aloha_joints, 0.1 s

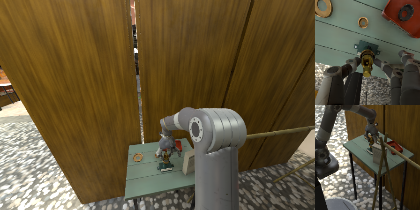R joints 15 20 17 110 -23 61 64, 555 -2 123, 0 0 -100, 26 -97 0, 36, tips 0 -31 176, 30 95 176, 0 28 179, -30 95 176. Torso joints 753. Base. Camera 32 143 777, 90 -14 -42, -15 -99 0
[0.254, 0.341, 0.293, 1.912, -0.408, 1.062, 1.120, 0.23, 0.000, -0.031, 0.176, 0.030, 0.095, 0.176, 0.000, 0.028, 0.179, -0.030, 0.095, 0.176, 0.753, 0.000, 0.000, 0.000]

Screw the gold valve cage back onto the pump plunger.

[0.304, 0.347, 0.354, 1.912, -0.437, 1.064, 0.762, 0.31, 0.000, -0.037, 0.176, 0.030, 0.110, 0.168, 0.000, 0.034, 0.179, -0.030, 0.109, 0.169, 0.753, 0.000, 0.000, 0.000]
